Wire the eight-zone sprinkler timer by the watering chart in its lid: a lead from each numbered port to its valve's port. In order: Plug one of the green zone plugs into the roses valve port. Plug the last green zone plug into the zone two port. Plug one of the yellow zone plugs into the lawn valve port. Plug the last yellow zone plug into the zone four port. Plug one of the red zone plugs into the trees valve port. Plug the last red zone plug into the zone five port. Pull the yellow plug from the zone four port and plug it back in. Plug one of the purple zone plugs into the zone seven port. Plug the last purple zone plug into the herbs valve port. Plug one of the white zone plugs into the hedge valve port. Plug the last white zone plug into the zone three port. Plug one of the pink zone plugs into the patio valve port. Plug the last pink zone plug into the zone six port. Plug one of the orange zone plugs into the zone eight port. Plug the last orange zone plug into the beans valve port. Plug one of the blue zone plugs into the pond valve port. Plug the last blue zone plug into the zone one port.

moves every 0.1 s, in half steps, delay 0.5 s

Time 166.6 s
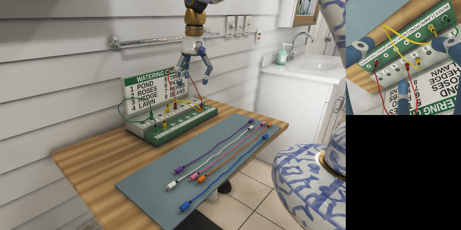C524 R518549442495600505406494532086t500449647i544525647m456525647e581473386

R474502540497476509500t500511500i490495500m509495500
R470506551496470511500t500512500i490494500m510494500
R468506550496470511500t500512500i490494500m511494500
R469504548497472514500t500513500i489494500m511494500
R468504550497472514500t500513500i489494500m511494500
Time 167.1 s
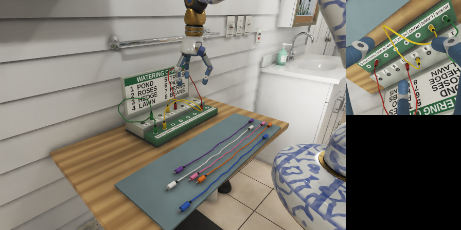C524 R517549442495600505405494532086t500449647i544525647m456525647e581473386

R469504548499472515500t500513500i489494500m511493500
R467504548499472515500t500502499i497498499m503498499
R467506548499472515500t500506498i493496498m507496497
R469510547499472515500t500503500i498499500m503498500
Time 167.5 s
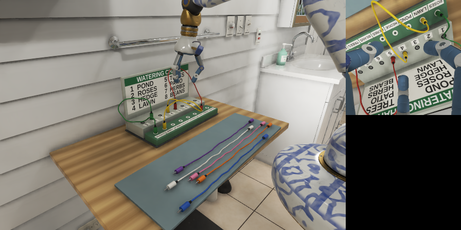C524 R511550452487599500402487512060t500463647i533519647m467519647e578478394

R474518544502476513500i497498500m503498500
R477524537502480511500t500500501i500500501m500500501
R482530528501484509500t500504498i494496498m505497498
R485536520502488507500t500501500i499499500m502499500
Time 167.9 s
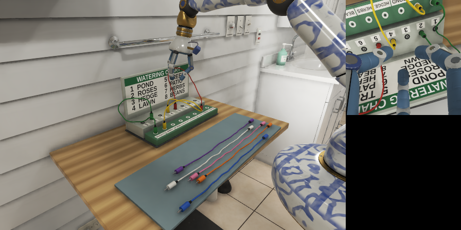C524 R504551462478597495403478491037t500474647i523513646m477513647e574487405

R492538512501494504500t500503499i497498499m503499499
R496538507501496504500t500506498i494497497m506497497
R499536502t500499501i500500501m499501501
R500536500
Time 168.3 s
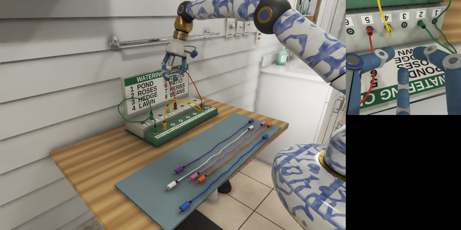C524 R498555470472595491408470475030t500478647i520512646m480511646e571499414

R500536500
R500538500i502501501
R500538500
R500534500
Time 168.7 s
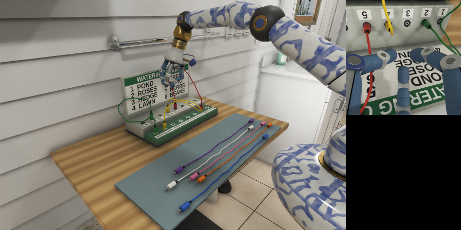C524 R496563472469595490410467470018t500483645i515509644m485509644e570504418

R502526501
R502518501
R500514500
R501514498
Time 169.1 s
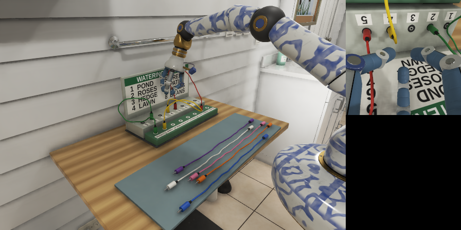C524 R496571472469594490410467470026t500479647i518510647m482511647e570505418

R501508498
hold
hold
R501514503
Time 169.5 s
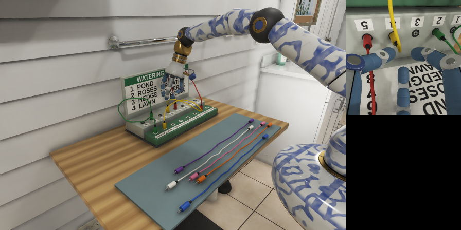C524 R496576472469594490410467470026t500479647i518510647m482511647e570506419

R501526503
R502532501
R502532501
R502532501
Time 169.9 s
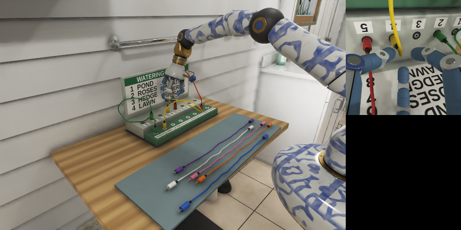C524 R496578472469594490410467470026t500479647i518510647m482511647e570506419

R501532503
R500526500
R500520500
R500510500
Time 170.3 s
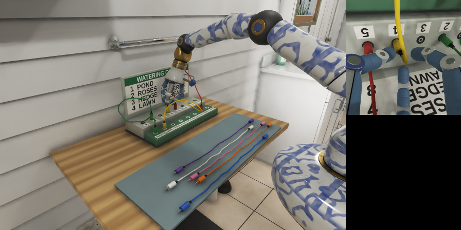C524 R497583472469594490410467470026t500479647i518510647m482511647e570507420

hold
Rt500503500i497499500m502498500
Rt500505500i496497500m504497500
Rt500505500i495497500m504497500
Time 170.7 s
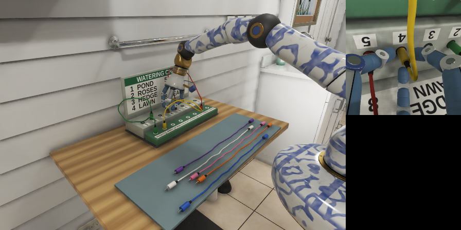C524 R497589473469594490410467470026t500479647i518510647m482511647e569509421

Rt500505500i495497500m505498500
Rt500505500i495497500m505498500
R500500500t500505500i500500499m505498500
Rt500501500m505497500
Rt500502499i496498498m502499499
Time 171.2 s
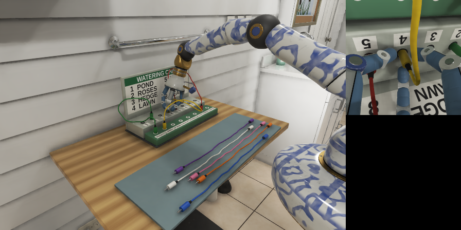C524 R497590473469594490410467470021t500482647i516509647m483509647e569510421

Rt500511494i483490491m513492491
Rt500519489i473485483m522487483
Rt500520488i474485482m523487482
Rm523488483
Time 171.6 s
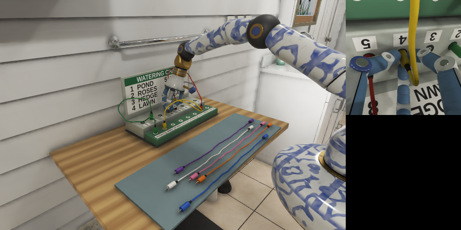C524 R497590473469594490410467470012t500487647i513508648m488507647e569510421

Ri474485482m524488483
Rt500520488i473485481m524488482
Ri473484481m525487482
Rt500521487i472484480m526487481
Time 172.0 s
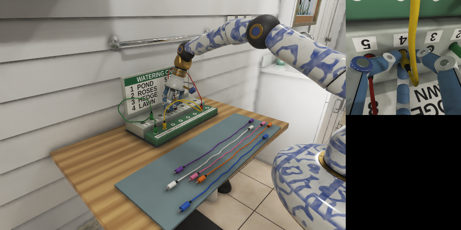C524 R497590473469595490410467470008t500489646i512507646m490505646e569510421

Ri472484479m526487480
Rt500522487i471483479m527487480
R500496500t500522486i471483478m527487479
Ri470483477m528487478
Rt500523485i469482476
Rt500525484i467481473m531485475
hold
R500498500t500520488i473484480m526488481
R500502500t500515492i479488487m519492488
R500504500t500511494i483490490m515495491
Rt500509496i486492493m512497494
Rt500507497i488493494m510498495
Rt500506497i490494495m509498496
Rt500505498i491494496m507499497
Rt500512494i482489489m517493490
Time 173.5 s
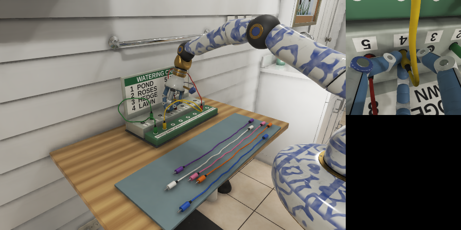C524 R497590473469594490410467470008t500489646i512507647m490505646e569510421

Rt500522486i469482476m529486478
R500502500t500530478i461477463m537481465
R500494500
R498488499
R498482499i461478463
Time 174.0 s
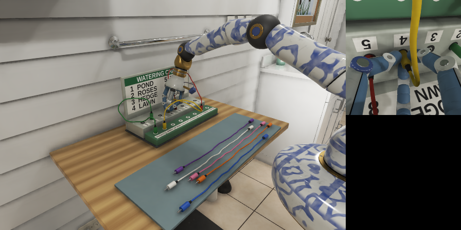C524 R497590473469594490410467470009t500489646i513507647m490506646e569510421

R501476498t501528480m535482467
R501474498
R500478500
R500486500
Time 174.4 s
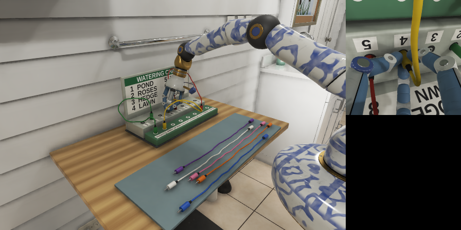C524 R497590473469595490410467470007t500491645i513507647m491506646e569510421

R500486500
R502484501
R500486500
Rt501528480i460478462
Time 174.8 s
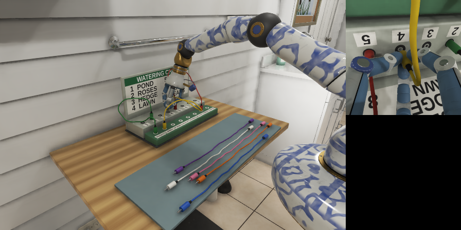C524 R497587473469594490410467470007t500491645i513506647m492506645e570508420

hold
hold
R502500501
hold
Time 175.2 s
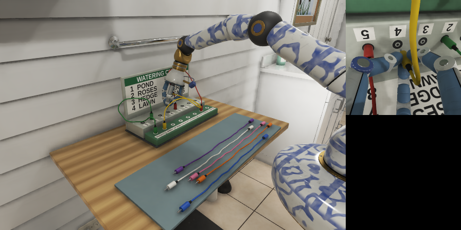C524 R497584473469594490410467470007t500491645i513506647m492506645e570508420

R502502501t501527480
Rt501527481
Rt501527481i460479462
Rt501527481
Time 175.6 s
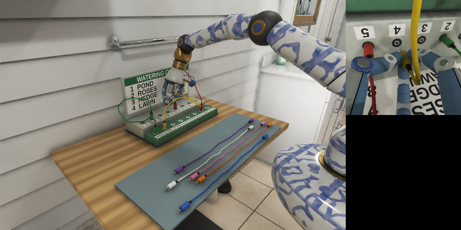C524 R497583473469594490410467470007t500491645i513507647m491506645e570507420

Rt501527481
R503494499500502500500t501525483i462480466m534484470
R509472492503510503500t501521487i466482473m530486476
R516448484506520506500t501518489i469484476m527488480
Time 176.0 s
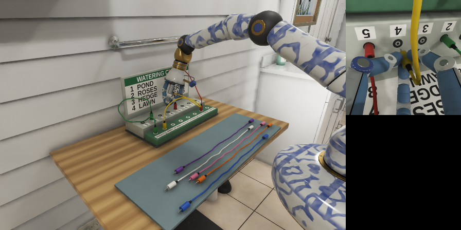C524 R497583473469594490410467470007t500491645i513507647m491506645e570507420

R520434477506528506500t501516491i471485479m524490483
R520434477504532506500t501515492i472486481m523491485e525422445
R520436477501540504500t501514493i474487483m521492486
R522438478499548502500t501513493i475488483m521492487
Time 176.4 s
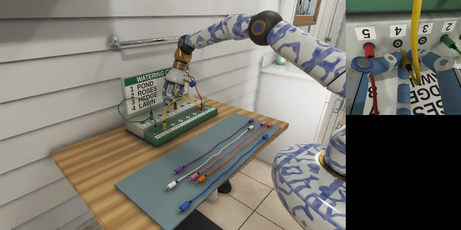C524 R497583473469594490410467471007t500491645i513507647m491506645e570507420

R522442480496554499500t502513493i475488484m520493487
R519450481494556498500t502512493m520493488
R518454483496556501500t502512493m519493488
R519456481495556502500t502512494i476489485
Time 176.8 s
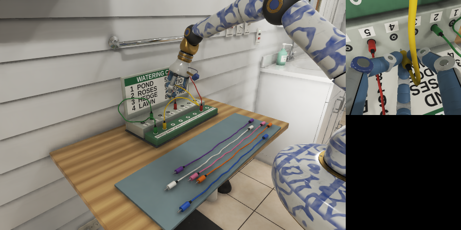C524 R500571469463593500408464486007t500490645i513507647m491506646e576491411

R519456481495556502500t502512494m519493489
R517458482497554503500t502511494
R517458482498554506500t502511494
R518456483497556508500t502511494i477489485
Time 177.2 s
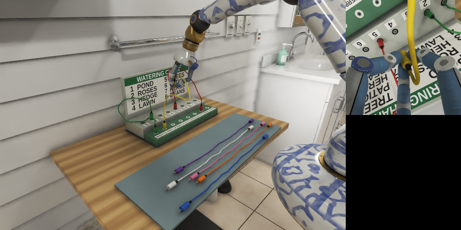C524 R505559465465593512410463521008t500490646i513507647m491506646e579480399

R518456483497556508500t502511494m518493489
R517456482499556510500t502511494
R513460486500556513500t502511494
R511460491500554513500t502511494
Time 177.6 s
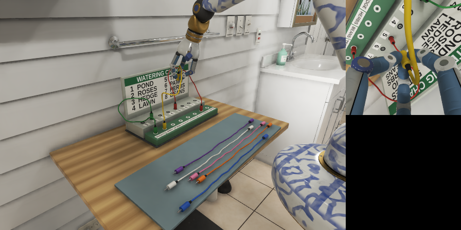C524 R509550462469592523426462556008t500490646i513507647m491506646e581474389

R503464497501554515500t502511494m518494489
R495470502501554515500t502511494
R481476513501554517500t502511494
R468484527501552517500t502511494
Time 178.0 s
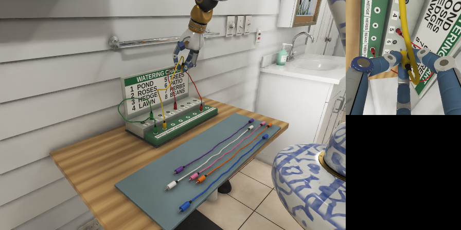C524 R513541458474591533457459580008t500490646i513507647m491506646e584470380

R455494538501542515500t502511494
R450506542500534513500t502511494
R450518542499528510500t502511494
R452528541499524508500t502511494
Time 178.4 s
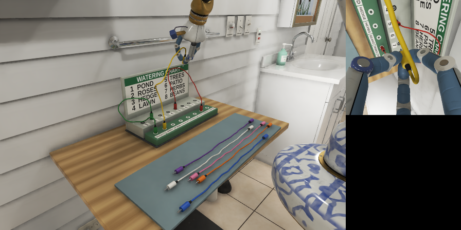C524 R514533458479588543495456589008t500490646i513507647m491506646e585468375

R459542533496520505500t502511494
R469554523494516500500t502511494
R483562513493510496500t502511494
R490566503492504493500t502511494
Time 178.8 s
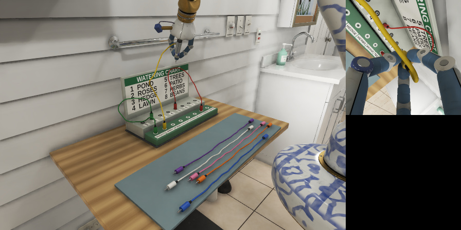C524 R505532465484586548528457586008t500490646i513507647m491506646e574475377

R496566499491500490500t502510494i476490485
R501568498489500490500t502510494
R501568496489500490500t502510495
R500566494491500490500t502510495
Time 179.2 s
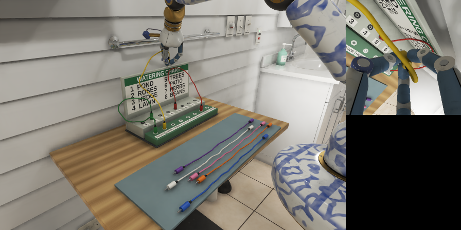C524 R497540471489587548542461582008t500490646i513507647m491506646e562485384

R499562496491500490500t502510495
R501558498491500490500t502510495i477489485
R500556500492500493500t502510495
R500552500492500493500t502510495
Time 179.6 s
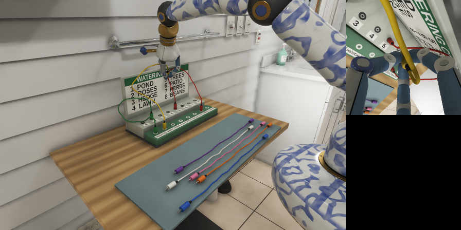C524 R496554472496591542541464584008t500490646i512507647m490506646e557493389

R500550500492500493500t502510495
R499546502492500493500t502510495
R500530500t502510495
Rt502510495
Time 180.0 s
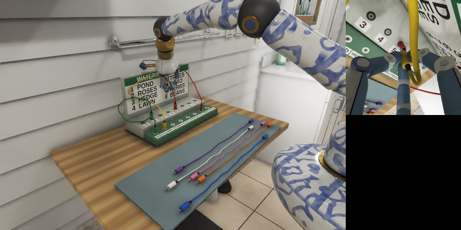C524 R496568471502594535539467586008t500490646i512507647m490506646e553500392

Rt502510495
Rt502510495i476489485
Rt502510495
Rt502510495
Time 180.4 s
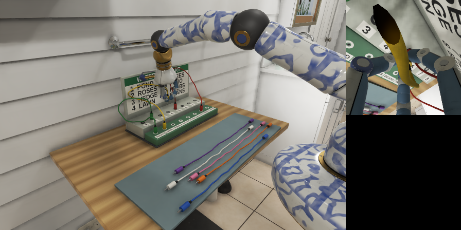C524 R496578470507595530537470588008t500490646i513507647m490506646e550508396

R500498500501500498500t502510495
R498498499t502510495
Rt502510495
Rt502510495m518495490
Rt502510495
